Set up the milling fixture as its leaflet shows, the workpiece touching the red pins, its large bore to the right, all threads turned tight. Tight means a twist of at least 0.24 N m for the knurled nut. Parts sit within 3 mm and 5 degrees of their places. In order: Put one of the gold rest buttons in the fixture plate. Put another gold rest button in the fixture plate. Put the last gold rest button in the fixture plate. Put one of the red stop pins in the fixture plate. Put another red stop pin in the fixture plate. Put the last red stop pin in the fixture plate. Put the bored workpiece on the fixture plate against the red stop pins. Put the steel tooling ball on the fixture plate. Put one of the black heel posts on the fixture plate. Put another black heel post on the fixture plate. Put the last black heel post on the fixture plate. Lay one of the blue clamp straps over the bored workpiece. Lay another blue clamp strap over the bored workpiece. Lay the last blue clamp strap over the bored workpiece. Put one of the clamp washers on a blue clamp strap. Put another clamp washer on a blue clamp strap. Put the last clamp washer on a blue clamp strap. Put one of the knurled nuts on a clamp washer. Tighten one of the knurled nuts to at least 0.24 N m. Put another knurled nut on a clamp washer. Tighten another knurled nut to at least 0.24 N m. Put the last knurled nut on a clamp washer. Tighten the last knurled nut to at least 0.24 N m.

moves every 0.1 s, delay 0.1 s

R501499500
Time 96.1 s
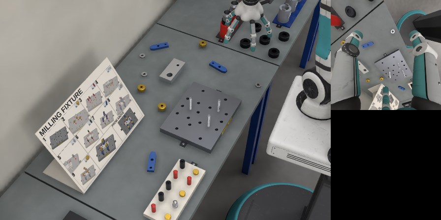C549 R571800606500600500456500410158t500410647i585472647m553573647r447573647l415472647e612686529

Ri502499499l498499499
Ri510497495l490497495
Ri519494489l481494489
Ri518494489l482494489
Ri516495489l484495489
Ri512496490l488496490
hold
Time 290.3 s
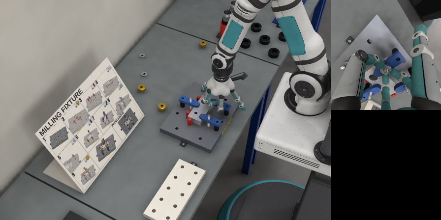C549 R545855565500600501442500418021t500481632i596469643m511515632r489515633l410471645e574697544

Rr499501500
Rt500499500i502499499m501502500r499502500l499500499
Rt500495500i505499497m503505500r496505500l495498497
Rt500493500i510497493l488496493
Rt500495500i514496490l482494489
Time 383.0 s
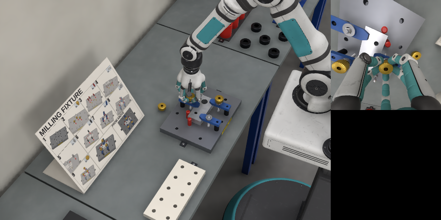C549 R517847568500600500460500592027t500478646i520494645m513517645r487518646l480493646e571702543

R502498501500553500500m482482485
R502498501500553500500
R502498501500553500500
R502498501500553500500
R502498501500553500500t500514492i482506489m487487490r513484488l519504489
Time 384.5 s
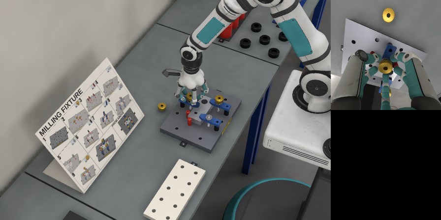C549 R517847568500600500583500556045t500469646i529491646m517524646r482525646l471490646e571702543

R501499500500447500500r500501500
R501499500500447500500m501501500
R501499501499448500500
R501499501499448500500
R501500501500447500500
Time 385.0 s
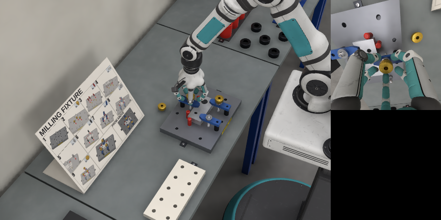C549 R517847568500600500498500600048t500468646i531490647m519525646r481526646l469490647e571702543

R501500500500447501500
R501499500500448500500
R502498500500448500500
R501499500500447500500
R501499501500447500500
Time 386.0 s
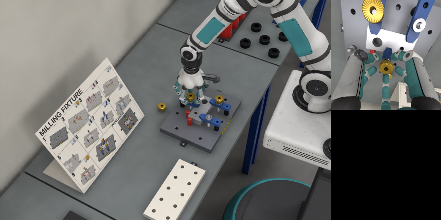C549 R517847568500600500409500458048t500468646i531490647m519526646r481526646l469490647e571702543

R501499500500447500500
R501499501500448500500
R501499501500448500500
R501499500500447500500i499500500l501501500
R502499500500447500500t500504500i496501500m498497500r502497500l504502500
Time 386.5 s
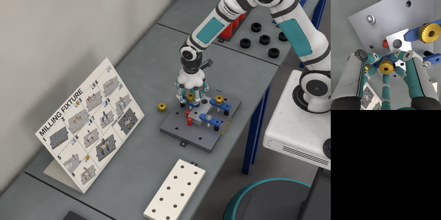C549 R517847568500600500485500401048t500468646i531490647m519526646r481526646l469490647e571702543

R502499500500448500500t500507500i493503500m496494500r504494500l507503500
R501499500500448500500t500510500i490503500m494492500r506492500l510503500
R501499500500447500500t500503499i495502498m497497498r502496498l505501498
R501499501500459500500t500501500i499500500m499500500r500499500l501500500
R502499501500480501500i498501500m499499500r501499500l501501500
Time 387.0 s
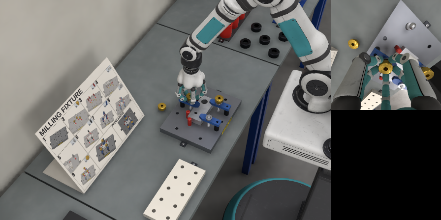C549 R517847568501600500573500432033t500476646i523493646m514520646r485520646l477492646e571702543

Rt500499500i497501501m499498501r502498501l499501500
R501499500t500499500m498497500
Rt500503499i496501498m498497498r502497498l506502498
Rt500512495i485505491m491488492r509487492l517506492
Rt500520489i474508482m485479483r516478483l528509483
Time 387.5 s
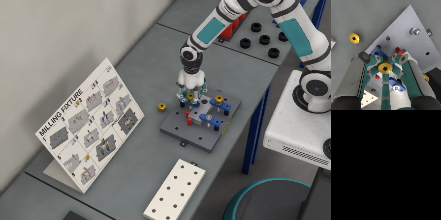C549 R517847568500600500580500440031t500476646i521493647m513518646r486519646l477493646e571702543

R501499500500504500500t500516492i478507486m487481487r514481487l524508486
R501499500500522500500t500514493m487483488r513482487l523506487
R501498500500541500500
R501498501500551500500t500515492i478508486m485483487r513481486l524506486
R501498501500552500500t500518489i474509482m482479483r516477482l528507481
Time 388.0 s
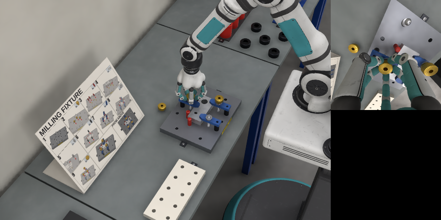C549 R517848568500600500548500412027t500478645i520493645m513517645r488518645l478494646e571702543

R501498501500541500500t500520488i471510480m481477481r517475480l531508479
R501498501500527500500
R501498501500519500500m481477480
R501498501500517500500
R501498501500517500500
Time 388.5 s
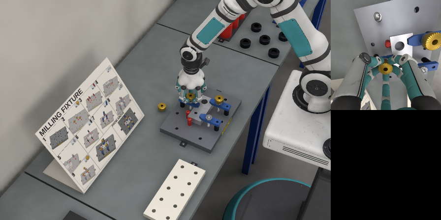C549 R517848568500600500490500401027t500479645i519494645m513517645r487518645l479494645e571702543

R501498501500518500500
R501498501500518500500
R501498501500517500500
R501498501500517500500
R501498501500517500500i472510480m480478481r518475480l531507479
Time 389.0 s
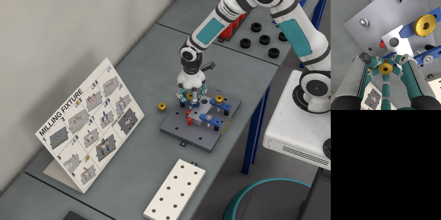C549 R517848568501600500458500409027t500479645i519494645m513517645r487518645l479494645e571702543

R501498501500517500500
R501498501500517500500
R501498501500522501500
R501498501500535501500
R501498501500543500500
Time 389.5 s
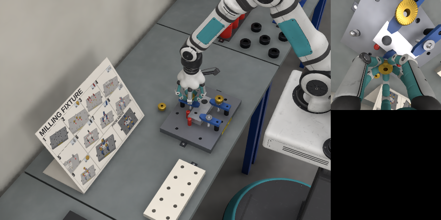C549 R517848568500600500426500433027t500479645i520494645m513517645r487518645l479494645e571702543

R501498502500536500500
R501498502500524500500
R502498502500518500500
R502498502500517500500
R502498502500518500500
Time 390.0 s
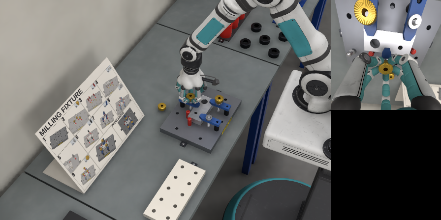C549 R517848568500600500402500480027t500479645i520494645m513517645r487518645l479494645e571702543

R502498501500519500500
R502498501500529501500m479478480
R502498502500543501500
R502498502500550500500
R502498502500552500500
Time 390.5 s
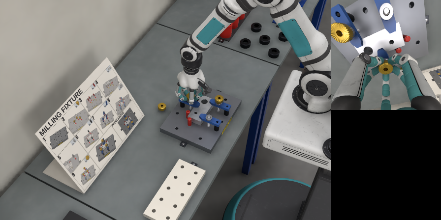C549 R517848568500600500407500538027t500479645i520494645m513517645r487518645l479494645e571702543

R502498502500553500500
R502498502500553500500
R502498501500545500500
R503498501500531501500
R503498501500521501500
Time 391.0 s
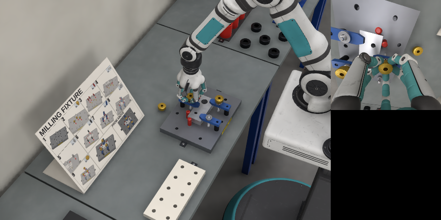C549 R517848568500600500472500596027t500479645i520494645m513517645r487518645l479494645e571702543

R503498501500517500500
R503498501500517500500
R503498501500517500500
R503498501500517500500
R503498501500517500500
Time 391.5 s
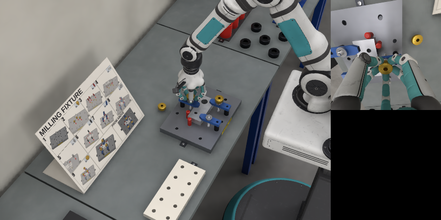C549 R517848568500600500505500600027t500479645i520494645m513517645r487518645l479494645e571702543

R503498501500517500500
R503498501500517500500
R503498501500517500500m479479481r519476480l532507478
R503498501500517500500
R503498501500517500500
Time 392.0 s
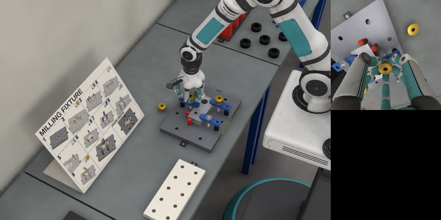C549 R517848568500600500537500593027t500479645i520494645m512517645r487518645l479494645e571702543

R503498501500528500500
R503498500500542500500i473510482m481479482r518477481l530507480
R503498500500550500500t500510495i486505493m490490493r510488492l516504492
R503498500500552500500t500499500i499500500m500499500r500499500l501500500
R502498500500545500500i501500500m500501500r499500500l499500500
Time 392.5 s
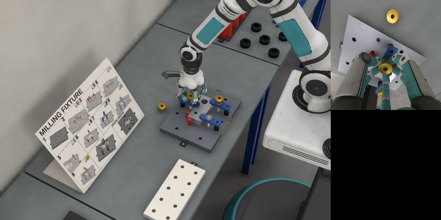C549 R517848568500600500588500548028t500478645i520494646m513517645r487518645l479494646e571702543

R502499500500531500500r499500500
R502499500500521500500t500500499i500501499m499501499r500500499l500500499
R502499500500517500500t500499499i501500499m500501499r499501499l500499499
R501499500500517500500t500495500i505499500m503505500r496505500l495498500
R501499501500517500500t500492501i509498500m504507501r495506501l493496500
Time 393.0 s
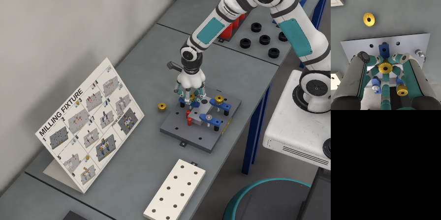C549 R517848568500600500600500498032t500475645i523492646m514519645r486519645l476493646e571702543

R501499501500510500500i509498500m504506501
R501499500500485500500t500497501i505498501r498503501l496498501
R501499500500460500500
R502499500500449500500
R502499501500447500500m501500501
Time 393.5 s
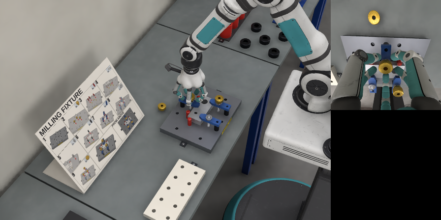C549 R517848568500600500597500524047t500468646i531490647m518525646r482525647l469490647e571702543

R501500501500447500500
R501500501500448500500t500499500
R501499500500448500500
R501498500500447500500
R501499500499447500500
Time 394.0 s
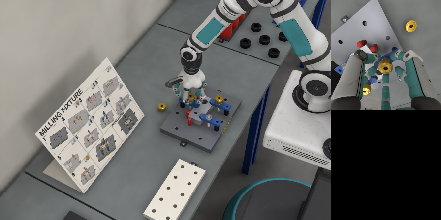C549 R517848568500600501533499594047t500468646i531490647m519526647r482525647l469490647e571702543

R502499500499447500500
R502499501500448500500
R501499501500448500500
R501500500500447500500
R501500500500447500500
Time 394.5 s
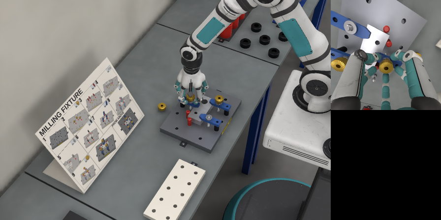C549 R517848568500600500439500579048t500468646i531490647m519526647r482525647l469490647e571702543

R501499500500447500500
R501499500500448500500
R501499500500448500500
R501499501500447500500
R501499501500447500500
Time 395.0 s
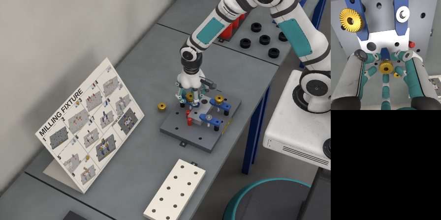C549 R517848568500600500400500493048t500468646i531490647m519526647r482525647l469490647e571702543

R502499500500447500500
R502499500500448500500
R501499500500448500500
R501499500500447500500
R501499500500447500500
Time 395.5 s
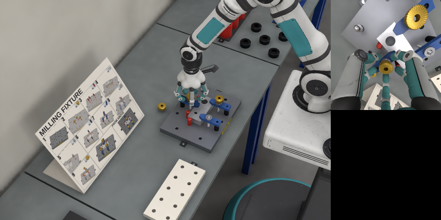C549 R517848568500600500452500412048t500468646i531490647m519526647r482525647l469490647e571702543

R501499501500448500500t500501500i498501500m498499500r501499500l502501500
R501499501500448500500t500505500i495502500m496496500r503496500l505502500
R502499500500447500500t500508500i492503500m495493500r505493500l508503500
R502499500500447500500t500510500i494502500m497495500r503496500
R501499500500448500500t500505500i494502500m497495500r503495500l506502500
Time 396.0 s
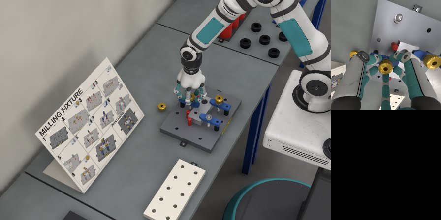C549 R517848568500600500547500412037t500473647i526492647m515521647r485521647l474492647e571702543

R501499501500463500500t500505500i495502500m497496500r503496500l505502500
R502500500500484500500t500506496i490503495m494492495r506492495l510503495
Rt500513492i481506488m488483488r513483488l519507488
Rt500515491i479506486m487482486r515481486l522508486
Rt500512494i484505491m490487491r511486490l517507490
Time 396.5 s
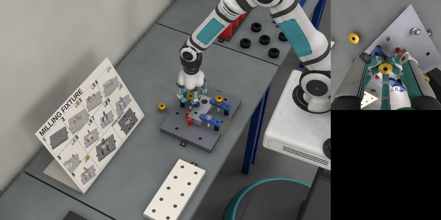C549 R517848568500600500580500440028t500478646i520494646m512517646r487518646l479492646e571702543

R501498501500516500500t500513493i482505490m489485490r513484489l519508489
R501498501500537500500t500514493i481505489m489484489r513483488l520509488
R501498501500550501500
R501498501500553501500t500515492i479506488m487483488r513481487l521509487
R501498501500553500500t500518490i475507484m484479484r516478483l526509483
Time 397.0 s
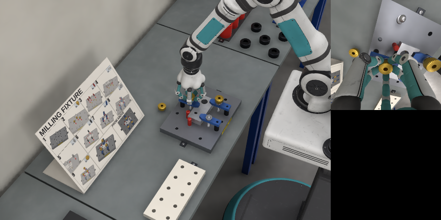C549 R517848568500600500535500406027t500478645i520493646m513517646r487518646l479493646e571702543

R501498501500553500500t500520488i473508481m483477481r517475480l528510480
R501498501500553500500i473508482m483477482r517475481l528510481
R502498501500552500500m483478482
R502498501500552500500
R502498501500553500500m482477481r517475480
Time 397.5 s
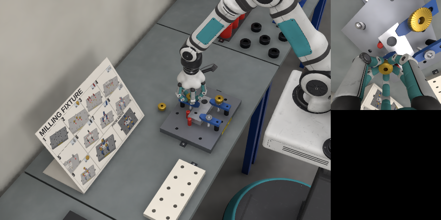C549 R517848568500600500441500419027t500479645i520494645m513517646r488518646l479493646e571702543

R502498501500553500500
R502498501500553500500
R502498501500553500500
R502498501500553500500
R502498501500553500500
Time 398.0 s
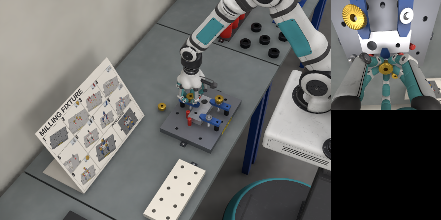C549 R517848568500600500400500505027t500479645i520494645m513517646r488518646l480493646e571702543

R502498501500553500500i472507482r516474480l528510481
R502498501500551500500
R502498501500539500500
R502498501500525500500
R502498501500519500500
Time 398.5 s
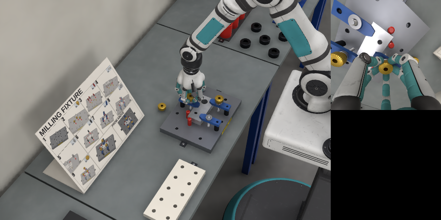C549 R517848568500600500438500579027t500478645i520494645m513517646r488518646l480493646e571702543

R502498501500517500500
R502498501500517500500
R502498501500517500500
R502498501500525500500
R502498501500539500500
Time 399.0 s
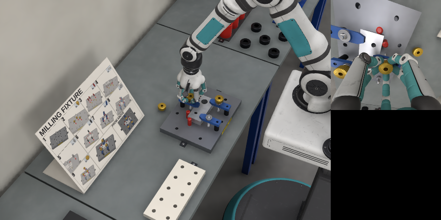C549 R517848568500600500468500595027t500478645i520494645m513516645r488518646l480493646e571702543

R502498501500549500500
R502498501500552500500
R502498501500553500500
R502498501500553500500
R502498500500553500500t500514493i481505489m487485489r511482488l519508489
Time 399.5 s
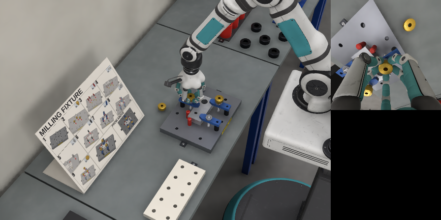C549 R517848568500600500557500582027t500478645i520493645m513516645r488518646l480493646e571702543

R502498500500553500500t500503499i495501498m497496498r503495498l505502498
R502498501500552500500t500499500i501500500m501500500r500501500l499500500
R502498500500552500500m500501500
R501499500500546500500t500500499m500501499r500501499l500500499
R501499501500510500500t500500499i500500499m500501499r499500499l500500499
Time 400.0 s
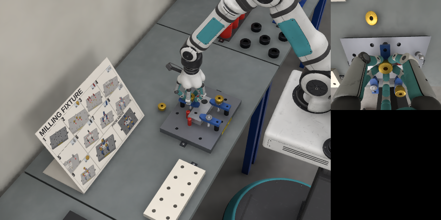C549 R517848568500600500600500499031t500476646i522492646m514518646r487520646l477492646e571702543

R502499501500471500500t500497499i503500499m501503499r498502499l497499499
R502499500500452500500t500492500i508498500m505507500r495506500l493498500
R501499500500449500500t500492501i508497501m504507501r495506501l491498500
R501499500500449500500t500495501i506498501l494499501
R501499501500449500500t500499501
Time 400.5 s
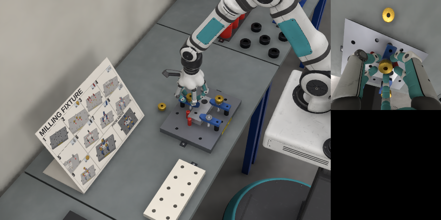C549 R517848568500600500583500556045t500468646i529491646m518524646r482525646l471490646e571702543

R501499501500449500500l500500501
R501499500500449500500
R501499500500449500500
R501499500499449500500
R501499501499449500500
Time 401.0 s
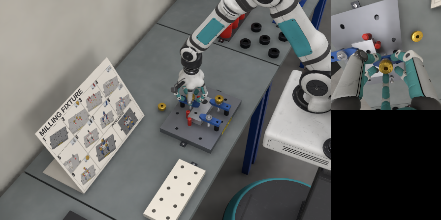C549 R517848568500600500502500600047t500468647i530490646m518525646r481526646l469490647e571702543

R502499501500449500500
R502499500500449500500
R501499500500449500500
R501499500500449500500
R501499500500448500500
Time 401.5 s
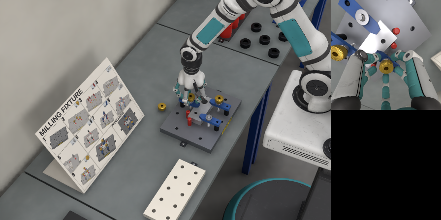C549 R517848568500600500419500559047t500468647i530490646m518525646r481526646l469490647e571702543

R501499500500447500500
R501499501500447500500
R501500501500447500500
R501500500500446500500
R501499500500446500500
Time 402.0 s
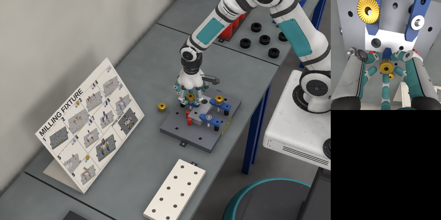C549 R517848568500600500407500464047t500468647i530490646m518525646r481526646l469490647e571702543

R502499500500447500500
R502499501500447500500
R501499501500447500500
R501499500500446500500t500503500i498500500m499498500r501498500l503501499
R501499500500446500500t500506500i495502500m497496500r503495500l507502499
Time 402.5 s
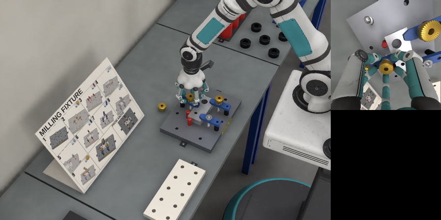C549 R517848568500600500481500402047t500468647i530490646m518525646r481526646l469490647e571702543

R501499500500447500500t500509500i491503500m495493500r505493500l510503500
R501499500500447500500t500505500i490503500m495492500r506492500l506502500
R502499500500455500500t500505500i495501500m497496500r503496500l504502500
R502499501500475500500t500502500
Rt500508497i491503495m494492495r506492495l511505495
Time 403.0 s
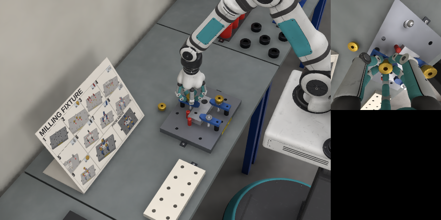C549 R517848568500600500565500424031t500476647i522493647m513519647r486519647l477492647e571702543

Rt500515492i480507488m488483488r513483487l522508487
Rt500513493i483506490m490484490r512485489l520507489
R502499500500508500500t500514492i481506489m489482488r514482488l522508487
R502498500500527500500t500518490i476508485m486478484r516478484l526510483
R502498500500543500500t500520488i473510482m483476481r517476481l529511480
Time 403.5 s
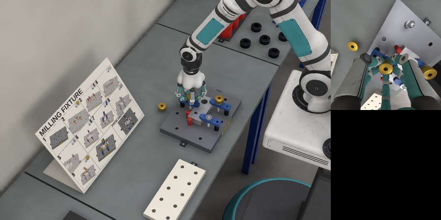C549 R517848568500600500559500419027t500479646i520493645m513518646r487518646l479492646e571702543

R502498501500550500500t500521486i472511480m482475479r518474479l530511478
R502498501500551500500
R502498500500550500500t500521487
R501498500500550500500
R501498500500550500500
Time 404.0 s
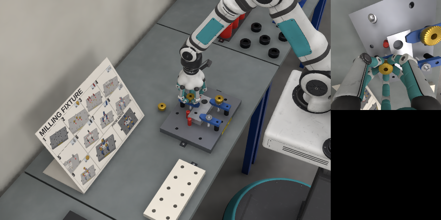C549 R517848568501600500472500404027t500479645i520493645m512518645r487518646l480493646e571702543

R501498501500545501500
R501498501500532501500
R501498501500521500500
R501498501500517500500
R501498501500517500500i473512481r517473479
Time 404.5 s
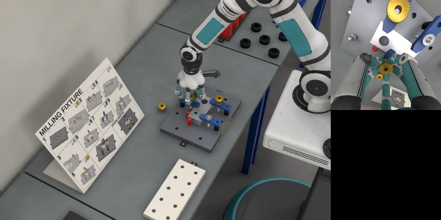C549 R517848568500600500420500440027t500480645i520493645m513518645r488518646l480493646e571702543

R501498501500517500500
R501498501500516500500
R501498501500516500500
R501498501500516500500
R501498501500516500500
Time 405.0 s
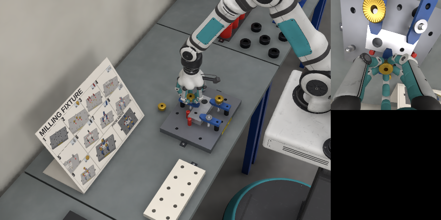C549 R517848568500600499405500468027t500480645i520493645m512518645r488518646l480493645e571703544

R501498501501517500500
R501498501501517500500r516473479l529512479
R501498501500519500500
R501498501500526500500
R501498501500529500500
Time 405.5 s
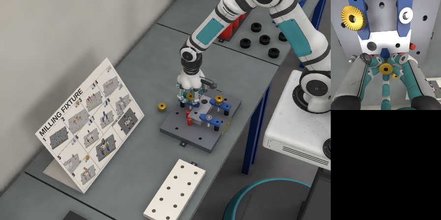C549 R517848568500600500400500502027t500480645i520493645m512518645r487518646l480493646e571703543

R501498501500522500500i473513481
R501498501500514500500
R501498501500512500500
R501498501500512500500
R501498501500511500500
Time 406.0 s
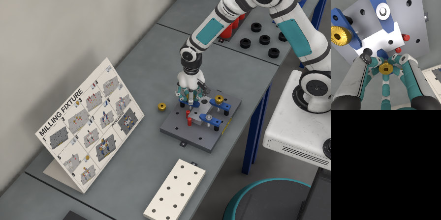C549 R517848568500600500407500537027t500480645i520494645m512518645r487518646l480493646e571703543

R502498501500514500500
R502498502500524500500
R501498502500531500500
R502498501500534500500
R502498501501535500500
